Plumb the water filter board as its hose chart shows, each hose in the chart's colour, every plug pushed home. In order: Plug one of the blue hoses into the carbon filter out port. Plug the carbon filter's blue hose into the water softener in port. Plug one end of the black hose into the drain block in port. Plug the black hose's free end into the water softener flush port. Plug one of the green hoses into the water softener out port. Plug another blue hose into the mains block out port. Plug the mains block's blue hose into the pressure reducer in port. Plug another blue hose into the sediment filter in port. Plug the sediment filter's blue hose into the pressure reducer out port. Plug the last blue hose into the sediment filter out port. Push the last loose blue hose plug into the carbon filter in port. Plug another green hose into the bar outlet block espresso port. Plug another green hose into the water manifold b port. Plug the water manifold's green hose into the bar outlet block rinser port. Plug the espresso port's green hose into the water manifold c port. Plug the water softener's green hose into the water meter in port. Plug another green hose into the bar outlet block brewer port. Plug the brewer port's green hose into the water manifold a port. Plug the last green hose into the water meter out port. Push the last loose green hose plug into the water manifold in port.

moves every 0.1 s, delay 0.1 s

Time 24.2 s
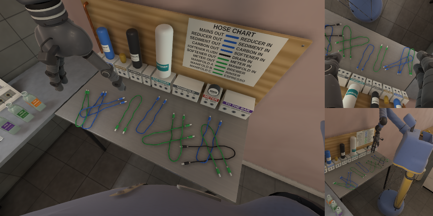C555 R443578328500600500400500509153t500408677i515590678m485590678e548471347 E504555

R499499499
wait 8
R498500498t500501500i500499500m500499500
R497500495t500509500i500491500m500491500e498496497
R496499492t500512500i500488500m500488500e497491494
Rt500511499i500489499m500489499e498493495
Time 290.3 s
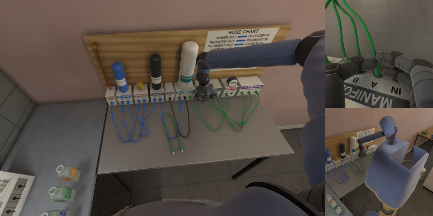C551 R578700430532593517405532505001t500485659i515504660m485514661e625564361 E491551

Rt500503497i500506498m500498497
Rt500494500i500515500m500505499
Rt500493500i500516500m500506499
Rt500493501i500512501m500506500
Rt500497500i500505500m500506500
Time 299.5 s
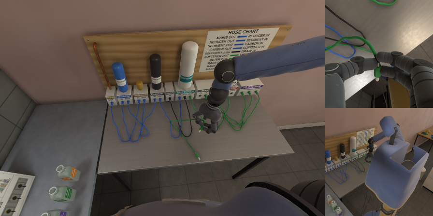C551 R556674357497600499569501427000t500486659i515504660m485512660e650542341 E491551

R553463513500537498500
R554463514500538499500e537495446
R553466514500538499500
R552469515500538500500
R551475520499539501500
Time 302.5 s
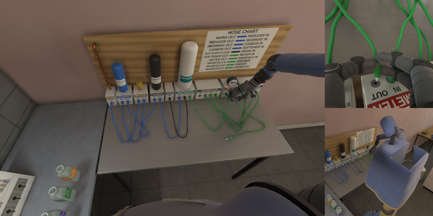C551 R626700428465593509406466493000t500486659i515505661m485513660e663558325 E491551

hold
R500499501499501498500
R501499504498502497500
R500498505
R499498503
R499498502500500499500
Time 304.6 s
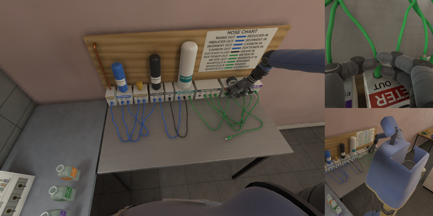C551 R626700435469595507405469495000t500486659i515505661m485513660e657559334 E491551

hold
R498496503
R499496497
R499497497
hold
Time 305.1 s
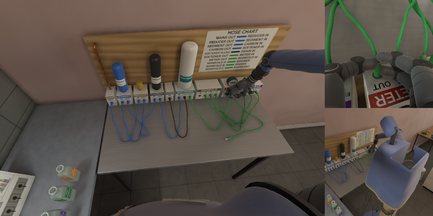C551 R626700434469595508405469495000t500486659i515505661m485513660e658559332 E491551

R498496498
hold
Ri500484489m500483490
Rt500514490i500491492m500488493
Rt500502497i500505497m500499498
R499497498t500494500i500514499m500507500
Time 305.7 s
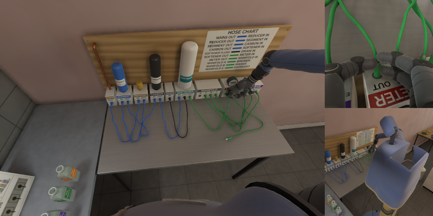C551 R626699434468595507405469495001t500486659i515505661m485512660e658559331 E491551

Rt500493500i500515500m500508500
Rt500493501i500512501m500508501
Rt500496500i500505501m500504500
Rt500499500m500501500
R500497498t500498500i500502500m500502500
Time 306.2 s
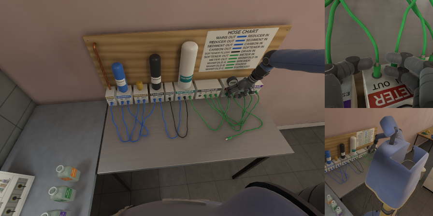C551 R626699434468595507405469495021t500478659i515521660m485521660e658559331 E491551

R503488494t500498500
R506478489500498500500i500502500
R504476479500490499500e506485493
R500480469500481497500
R493487461501472495500e506492495
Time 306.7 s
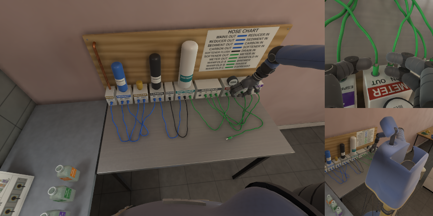C551 R628690427469595505406470486025t500476659i515523660m485523660e662552327 E491551

R488494457501466494500e503496497
R487501454501463494500e502500497
R486502454502462494500e505503494
R487500454503463495500
R487500453504463495500
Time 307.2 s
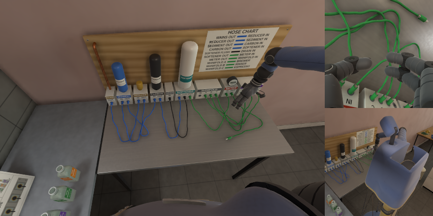C551 R622691404481598492431481430025t500476659i515523660m485523660e667551320 E491551

R486500454504463496500
R486500453504463497500e511504483
R486500454505463498500e513506478
R488501454505463498500e513506476
R488503454505464499500e513503474
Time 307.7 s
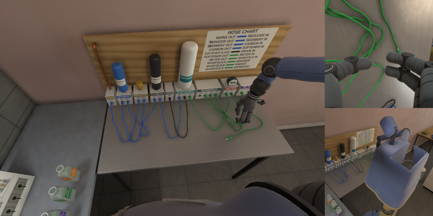C551 R615691380493600493492493401025t500476659i515523660m485523660e674551310 E491551

R488509457505466501500
R490521468504474501500
R494532479502484501500
R496533491501493501500
R499527497e497515504
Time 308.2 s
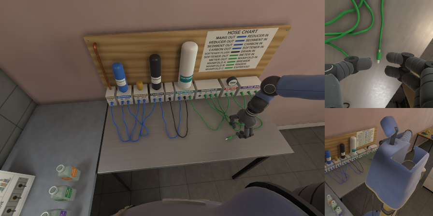C551 R611703363495600498539500408025t500476659i515523660m485523660e678554302 E491551

R500514499
hold
R499498498
hold
hold
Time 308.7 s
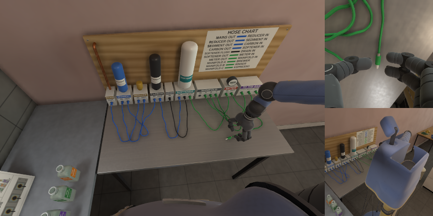C551 R611708363495600498539500408025t500476659i515523660m485523660e677558303 E491551

hold
hold
hold
R499498499
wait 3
R498509499
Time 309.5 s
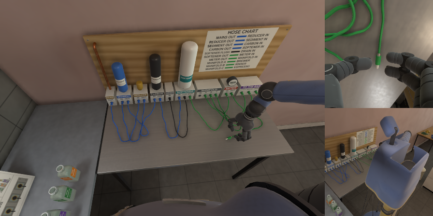C551 R611708363495600498539500408025t500476659i515523660m485523660e677558303 E491551

R496520498
R495523498500501500500
R496520499
R497516498
R499511498t500505500i500496500m500495500
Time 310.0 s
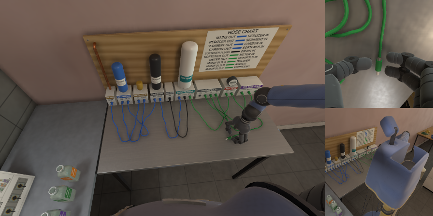C551 R609718363495600498538500407025t500476659i515523660m485523660e674561308 E491551

R499505499t500506500i500495500
R499502499i500495500m500495500
Rt500504500i500495500m500495500
Ri500495501m500495500
Rt500503500m500495500
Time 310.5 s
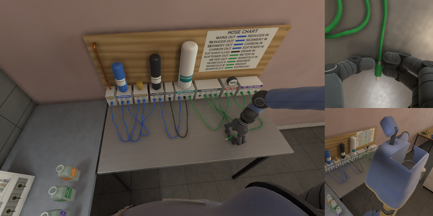C551 R609721363495600498538500407013t500482659i515517659m485517660e673563309 E491551

Rt500498500i500496501m500500499
Ri500495500
Rm500501499
Ri500495501
Ri500496501
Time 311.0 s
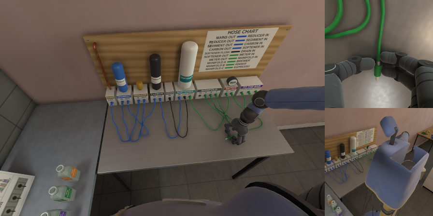C551 R609721363495600498538500407010t500481659i515511659m485516660e673563309 E491551

Ri500496501
Ri500495500
Ri500495500
Rt500505498i500498499m500497499
Rt500509496i500497497m500494497
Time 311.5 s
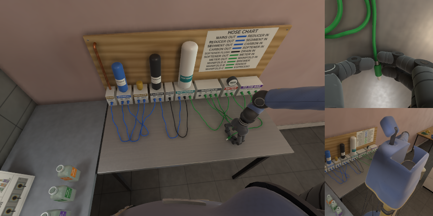C551 R609721363495600498538500407008t500480659i515505660m485516660e673563309 E491551

R500498499t500512494i500494496m500492496
R500495499
R499490498t500508496i500495497m500493497
R499482498t500505498i500497499m500495498
R499477499t500504498i500498499e504490494
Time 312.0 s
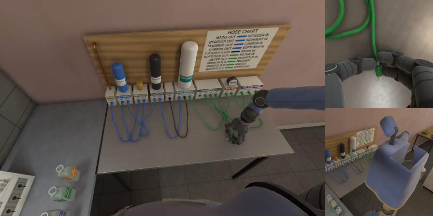C551 R609720362495600498538500407005t500483658i515505659m485516660e674562308 E491551

R499484499m500495498e501494498
R499494499t500505498
hold
hold
hold
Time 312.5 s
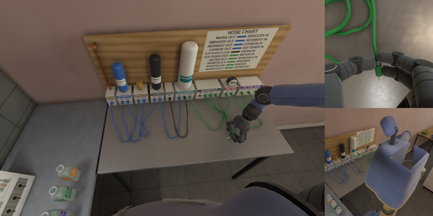C551 R609714363495600498538500407006t500483658i515506660m485516660e675560306 E491551

R497488501500503500500t500506497i500496498m500494498
R494477505501507500500t500509496i500494497m500492497
R487473514502517500500t500510495i500493496m500491496
R479476523502528501500
R474482529503534501500t500511494i500491495m500489495
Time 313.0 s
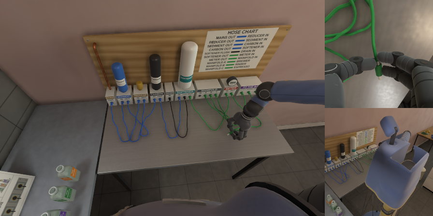C551 R607707366494600500525502403005t500484658i515506660m485516661e676559305 E491551

R473489531503535501500t500513492i500489494m500487494e488501522
R473492531504536501500t500515491i500488493m500486493e486499525
R473491531504536500500t500517490i500487492m500485492
R473490529504536500500t500518488i500486491m500483490
R472491529504536499500t500519488i500485491m500482490
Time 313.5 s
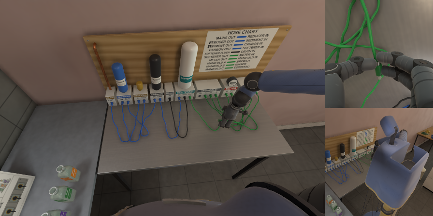C551 R593701383496599510461507408002t500485658i515504659m485515661e669559317 E491551

R472491530504536499500
R472492531504536498500e468502540
R472492531504537497500i500485490
R471491531503536497500
R472492531502535497500
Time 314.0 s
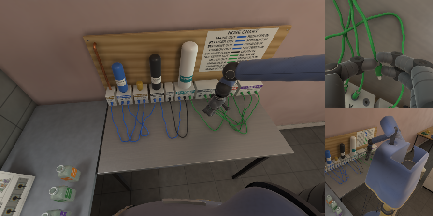C551 R579697401508598516412514454002t500485658i515504660m485515661e653561338 E491551

R475494531502532497500
R480500529502525497500e460505532
R486506527501516498500
R492509523500508499500
R496510518t500518489i500486491
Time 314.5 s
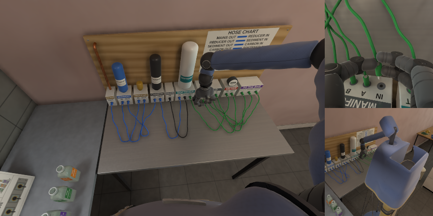C551 R569697418519597511402519503002t500485658i515504659m485515661e633563356 E491551

R498506510t500518488i500485491
R499501502501500499500t500517490i500487492m500484491
Rt500516490
R499498498501500500500t500513492i500490494m500487493
Rt500510495i500492496m500490495
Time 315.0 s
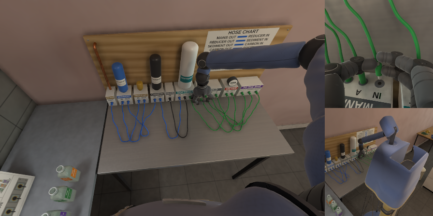C551 R568700423520597511402520506002t500485658i515504660m485515661e628566358 E491551

Rt500509495
R500498501503500500500
R500497503506500501500
R499497502
R498498501
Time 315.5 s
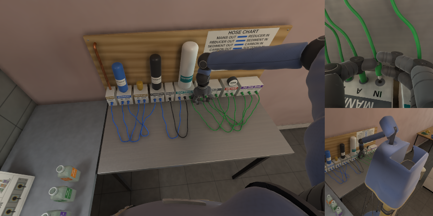C551 R568700424520597515402519507003t500485659i515504660m485515661e630566357 E491551

R498499502
R499499502
R499498502
R499498503
R498498505
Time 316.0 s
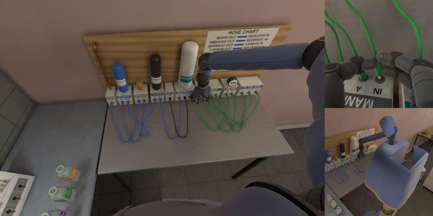C551 R568700426519597516402518507003t500485659i515504660m485515661e630566357 E491551

R498498505
R499498503t500511494i500491495m500489495
R499498502t500513493i500490494m500487494
Rt500515491i500488492m500486492
Rt500517490i500487492m500484492
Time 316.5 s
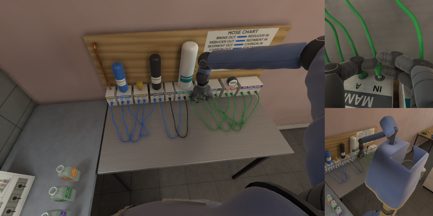C551 R568700428519597516402518507003t500485659i515504660m485515661e629566358 E491551

Rt500518488i500486490m500483490
Rt500520487i500484489m500481489
R498497498
R497496498
R498497500t500518488i500485490m500482490
